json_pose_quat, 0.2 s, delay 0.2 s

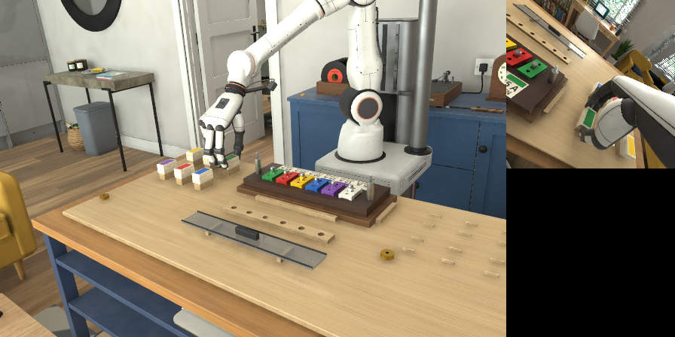R 467 -233 899, 0 0 -100, 100 1 0, 48, tips 22 31 176, 34 101 178, 9 100 178, -14 58 84, -30 58 76. Base. Camera 1372 619 1358, -71 -60 -37, -62 78 -7
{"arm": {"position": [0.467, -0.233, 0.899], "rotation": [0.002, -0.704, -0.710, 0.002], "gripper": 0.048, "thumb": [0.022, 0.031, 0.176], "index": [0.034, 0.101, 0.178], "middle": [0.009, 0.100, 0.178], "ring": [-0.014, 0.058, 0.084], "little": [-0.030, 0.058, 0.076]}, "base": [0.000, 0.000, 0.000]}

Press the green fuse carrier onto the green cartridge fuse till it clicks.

{"arm": {"position": [0.467, -0.233, 0.906], "gripper": 0.033, "thumb": [0.024, 0.061, 0.169], "index": [0.032, 0.086, 0.174], "middle": [0.008, 0.086, 0.173], "ring": [-0.014, 0.059, 0.081], "little": [-0.030, 0.059, 0.073]}}
